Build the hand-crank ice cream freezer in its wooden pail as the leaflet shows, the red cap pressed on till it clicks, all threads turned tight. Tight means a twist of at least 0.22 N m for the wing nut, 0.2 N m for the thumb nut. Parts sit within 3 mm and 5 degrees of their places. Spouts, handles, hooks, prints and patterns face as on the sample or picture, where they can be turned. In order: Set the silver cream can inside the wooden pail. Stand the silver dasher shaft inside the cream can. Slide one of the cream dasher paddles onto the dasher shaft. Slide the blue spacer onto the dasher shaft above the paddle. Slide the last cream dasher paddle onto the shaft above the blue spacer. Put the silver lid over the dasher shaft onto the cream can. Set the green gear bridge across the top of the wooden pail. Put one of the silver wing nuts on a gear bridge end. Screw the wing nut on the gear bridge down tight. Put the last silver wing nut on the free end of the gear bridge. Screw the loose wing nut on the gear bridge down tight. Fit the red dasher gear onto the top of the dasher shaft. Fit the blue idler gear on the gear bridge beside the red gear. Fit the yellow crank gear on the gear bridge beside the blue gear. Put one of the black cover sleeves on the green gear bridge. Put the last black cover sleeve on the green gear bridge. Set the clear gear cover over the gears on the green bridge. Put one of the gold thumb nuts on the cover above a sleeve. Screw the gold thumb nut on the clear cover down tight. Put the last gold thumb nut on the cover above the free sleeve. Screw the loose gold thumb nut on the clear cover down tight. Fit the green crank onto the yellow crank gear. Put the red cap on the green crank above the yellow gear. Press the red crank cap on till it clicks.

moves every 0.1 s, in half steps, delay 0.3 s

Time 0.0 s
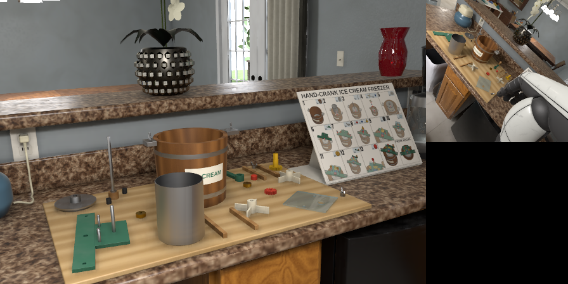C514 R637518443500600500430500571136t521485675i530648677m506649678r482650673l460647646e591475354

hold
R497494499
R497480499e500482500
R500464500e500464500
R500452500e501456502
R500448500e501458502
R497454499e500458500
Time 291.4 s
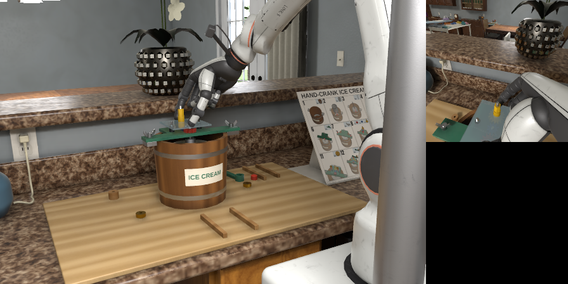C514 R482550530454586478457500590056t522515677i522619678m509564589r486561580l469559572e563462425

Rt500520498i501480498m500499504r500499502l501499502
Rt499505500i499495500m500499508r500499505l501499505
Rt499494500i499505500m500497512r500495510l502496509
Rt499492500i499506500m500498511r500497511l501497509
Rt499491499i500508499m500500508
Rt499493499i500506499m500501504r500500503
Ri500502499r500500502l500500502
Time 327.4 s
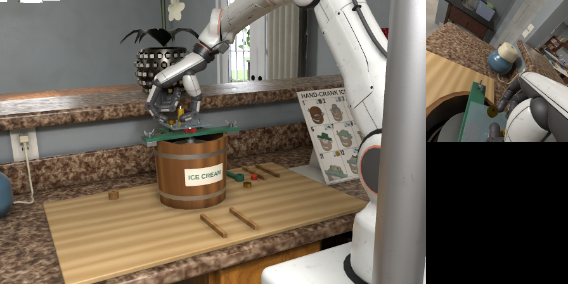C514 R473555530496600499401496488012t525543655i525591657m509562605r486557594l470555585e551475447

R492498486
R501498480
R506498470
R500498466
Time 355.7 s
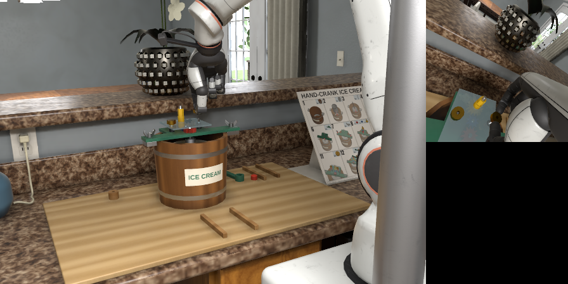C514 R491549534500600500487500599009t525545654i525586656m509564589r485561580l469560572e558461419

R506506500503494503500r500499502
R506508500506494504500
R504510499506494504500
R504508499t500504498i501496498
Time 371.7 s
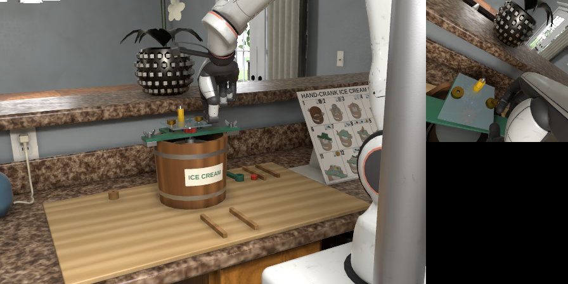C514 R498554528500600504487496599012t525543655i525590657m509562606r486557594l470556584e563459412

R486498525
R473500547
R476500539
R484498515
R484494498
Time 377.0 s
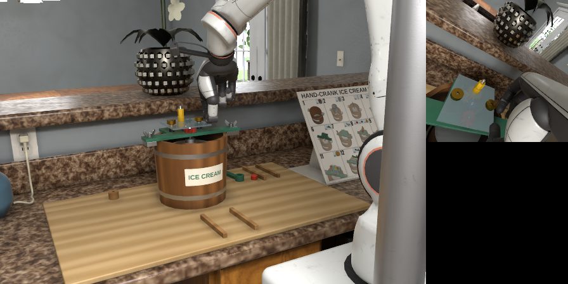C514 R496554532500600504486496599012t524543654i525590656m509562605r486557594l470556584e560460417

R476496494
R470498499
R469498508t503504499
R476498520t503505499
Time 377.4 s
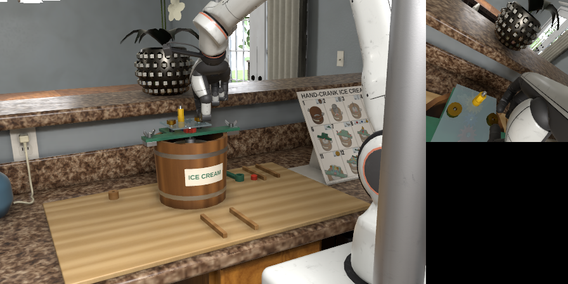C514 R491554535500600503486497599015t522540655i525591656m509562606r486557594l470556584e558461419

R484498525t502506499
R487498516
R491498499
R511498468t499500500
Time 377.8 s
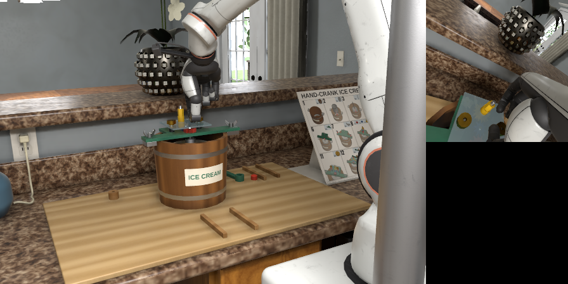C514 R485555539500600504486497599012t526543655i525591656m509562606r486557594l470556584e554463424

R533496447t499498500
R532496460
R521498483t499498500
R520500501
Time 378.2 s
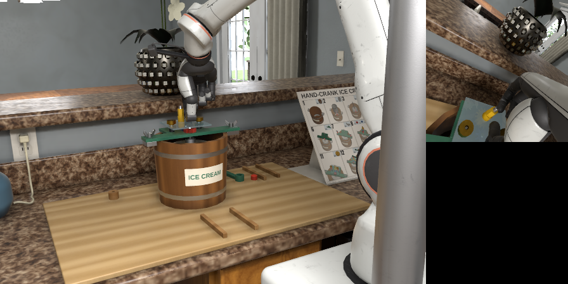C514 R487554533500600504486496599011t525544654i525591656m509562606r486557594l470556584e557461419

R527500504
R533500498
R532500490
R526498479i500497499
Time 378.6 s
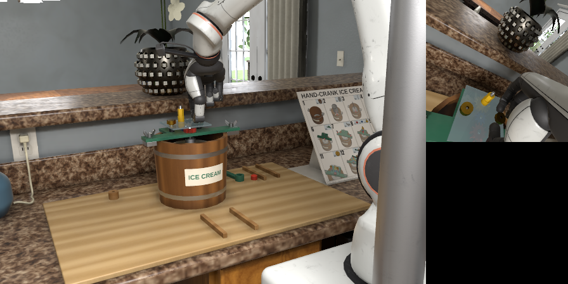C514 R490554532500600504486496599013t525543654i525592657m509562606r486557594l470556584e559460417

R520500475i500496499
R517498483
R513498495i500496499
R508498499i500499500
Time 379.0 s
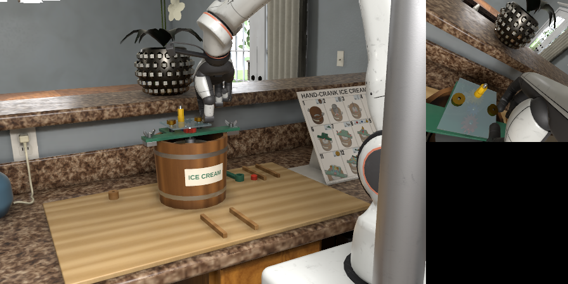C514 R496554529499600504486496599014t524542654i524593657m509562606r486557594l470556584e563459413

R506500500i500501500
hold
R502498499
hold
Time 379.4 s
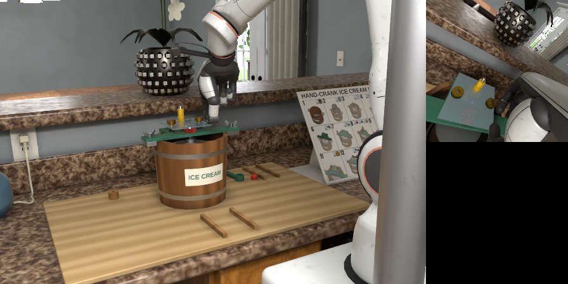C514 R498554528499600504486496599012t524542654i525589656m509562605r486557594l470556584e564459412

hold
R486498525
R471498548
R473500541
R485498517
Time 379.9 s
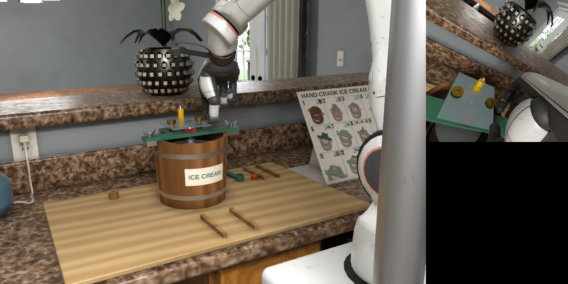C514 R497554530500600504486496599012t524542654i525590656m509562606r486557594l470556584e562459414

R484496498
R476496492t501502500
R470498499
R469498508t503504499
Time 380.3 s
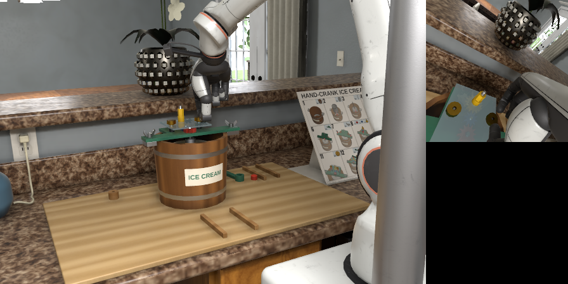C514 R492554535500600503486497599014t522541655i525590656m509562606r486557594l470556584e558461419

R476498520
R482498526t503507498
R487498516
R493498498
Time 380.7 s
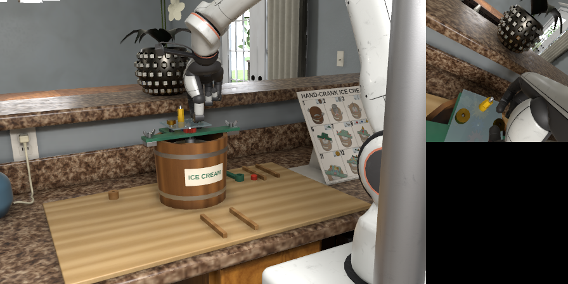C514 R486554537500600504486496599014t525541655i525590656m509562606r486557594l470556584e555463422

R513498467t499499500
R531496447t498498501
R529496459
R521498481
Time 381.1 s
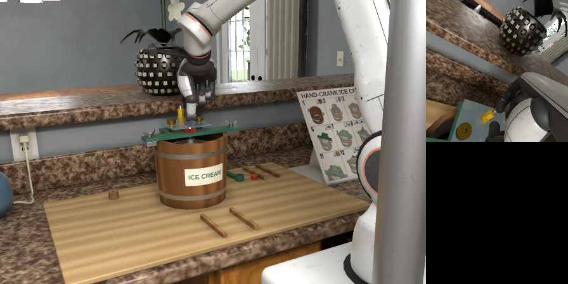C514 R484555538500600503486497599010t526545654i525590656m509562606r486557594l470556584e555463422

R522500500t500499500
R529500504
R535500497
R534500489
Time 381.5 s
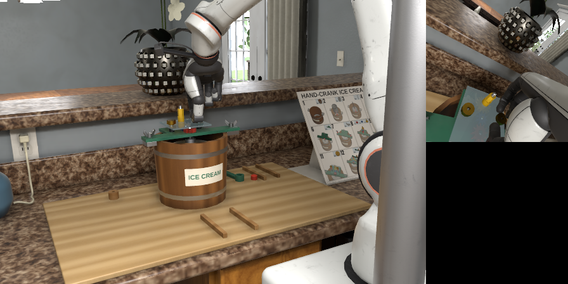C514 R489554532499600504486496599012t524543655i525592657m509562606r486557594l470556584e559461417

R527500481i500496499
R519502476
R515500483i500496499
R514500492i500496499
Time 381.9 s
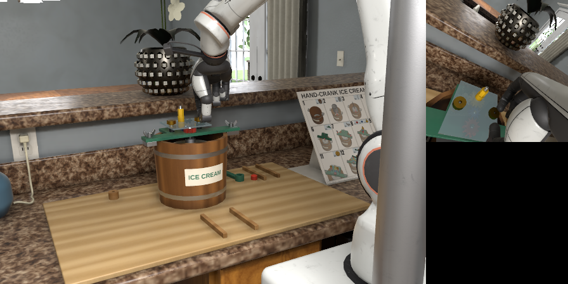C514 R495554531499600504486496599013t525543655i524593657m509562606r486557594l470556584e562460414

R510498498
Ri500501500
hold
hold
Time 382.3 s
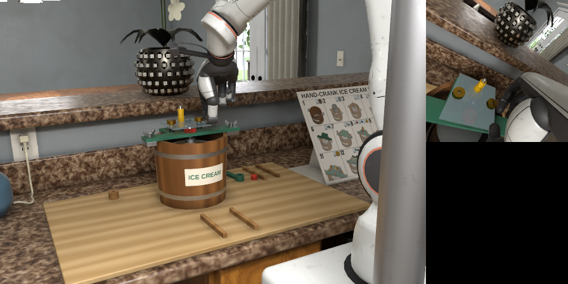C514 R498554528499600504486496599012t525542655i525589656m509562605r486557594l470556584e564459412

R497498510
R493498522
R487500527500496500500
R480498525501492502500
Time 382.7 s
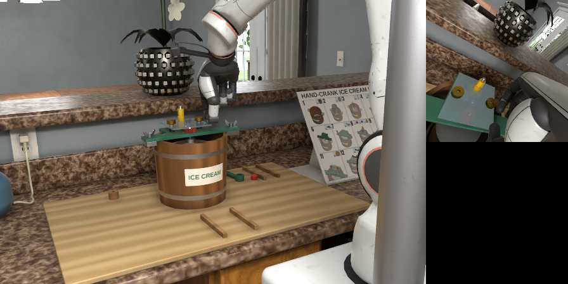C514 R498554529500600504486496599012t525543655i525590656m509562606r486557594l470556584e563459413

R473498515501484502500
R475498501500476500500
R483498496502470499500
R497498497501466502500
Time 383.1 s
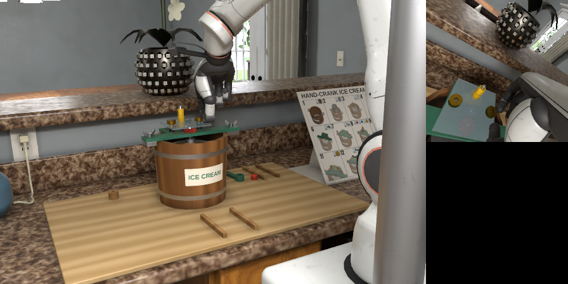C514 R493555534499600503480497598012t525543655i525590656m509562606r486557594l470556584e560461418

R502498499501464502500
R504496500501464502500
R502496499499470503500
R502498499500478504500
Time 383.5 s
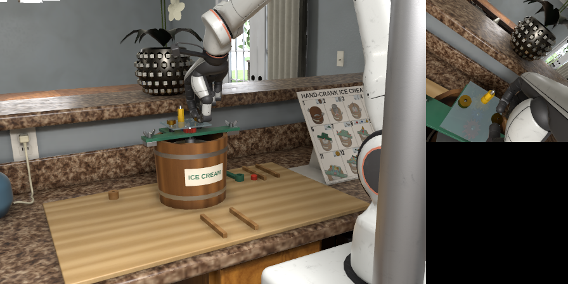C514 R491555534499600503459497591012t525542655i525590656m509562606r486557594l470556584e561461419

hold
R504498499501498502500
hold
R501498497500500500500
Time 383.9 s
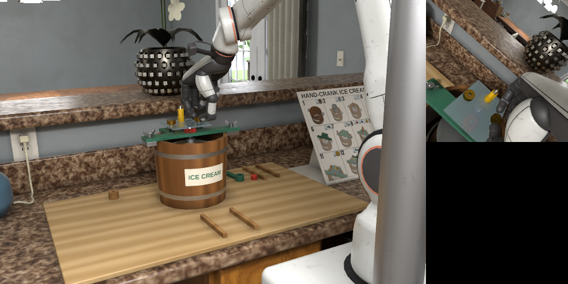C514 R491555534498600503441496581012t525542655i525590656m509562606r486557594l470556584e561461420

hold
Rt500503500i500497500
Rt500505500i501495500
R504500499t500505500
Rt500499500i501495500
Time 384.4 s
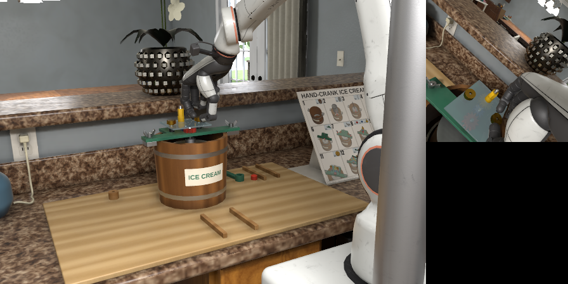C514 R491554534498600503441496581012t525543655i525590656m509562606r486557594l470556584e562461420

R502500499t500501499i500498499
Rt501508496i501492496m500500496r500501497l500500498
Rt501516493i502486493m500499495r500500496l501500496
Rt502517492i503485492r500500496
